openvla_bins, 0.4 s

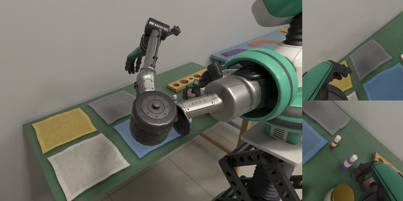R 214 2 1131, 4 85 53, -61 -40 68, 73, tips 15 4 125, 24 92 125, 6 92 125, -10 40 66, -22 39 60. L -28 -102 856, 4 85 52, 62 39 -68, 96, tips 15 12 123, 21 -106 124, 4 -106 125, -13 -107 122, -28 -104 102. Base. Camera 694, -4 -85 -53

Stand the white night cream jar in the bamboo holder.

129 149 141 128 128 128 196 128 125 128 128 128 128 128 128 128 128 128 128 128 128 128 128 128 128 128 128 128 255 128 128 128 128 128 128 128 128 128 128 128 128 128 128 128 128 128 128
